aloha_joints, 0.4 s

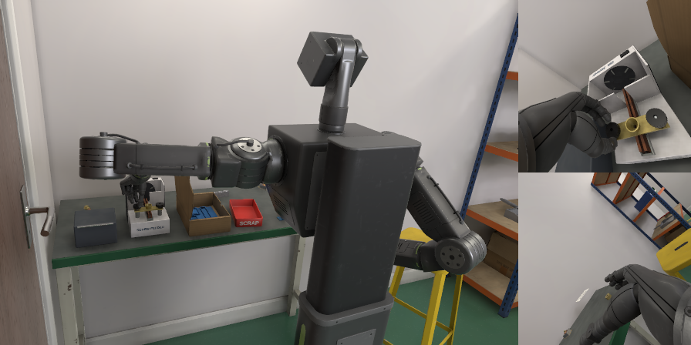R joints -57 15 -6 129 63 42 35, 288 -261 90, 96 28 6, 28 -96 4, 81, tips 13 -10 103, 18 89 104, 3 90 105, -11 90 102, -24 88 86. L joints 110 82 -128 115 50 -55 69, 480 407 113, -2 0 -100, -94 -34 2, 25, tips 11 -20 104, 20 -57 105, 4 -58 105, -9 -36 47, -18 -35 43. Torso joints 715. Base. Camera -693 540 653, 85 -41 -34, -40 -91 8
[1.922, 1.425, -2.228, 1.999, 0.877, -0.958, 1.197, 0.31, 0.011, -0.020, 0.104, 0.020, -0.057, 0.105, 0.004, -0.058, 0.105, -0.009, -0.036, 0.047, -0.018, -0.035, 0.043, -0.991, 0.261, -0.113, 2.246, 1.104, 0.739, 0.605, 1.00, 0.013, -0.010, 0.103, 0.018, 0.089, 0.104, 0.003, 0.090, 0.105, -0.011, 0.090, 0.102, -0.024, 0.088, 0.086, 0.715, 0.000, 0.000, 0.000]

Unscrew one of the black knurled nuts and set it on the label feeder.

[1.883, 1.462, -2.170, 1.727, 1.847, -0.691, -0.468, 0.33, 0.012, -0.019, 0.104, 0.020, -0.059, 0.105, 0.005, -0.059, 0.105, -0.009, -0.034, 0.052, -0.019, -0.033, 0.046, -0.991, 0.260, -0.113, 2.247, 1.106, 0.738, 0.603, 1.00, 0.013, -0.010, 0.103, 0.018, 0.089, 0.104, 0.003, 0.090, 0.105, -0.011, 0.090, 0.102, -0.024, 0.088, 0.086, 0.715, 0.000, 0.000, 0.000]
